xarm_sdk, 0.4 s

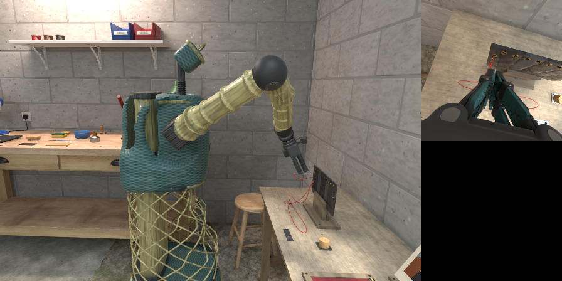R 672 -128 896, 46 -3 -89, -6 -100 0, 3. Base. Camera 265 -1426 1326, -4 98 -22, 100 4 0
arm.set_servo_cartesian([671.7, -127.8, 895.9, 179.7, -27.3, -3.2])
arm.set_gripper_position(22)
base.move(0.0, 0.0, 0.0)

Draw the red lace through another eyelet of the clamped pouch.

arm.set_servo_cartesian([681.5, -124.0, 896.1, 180.2, -27.5, 0.0])
arm.set_gripper_position(3)
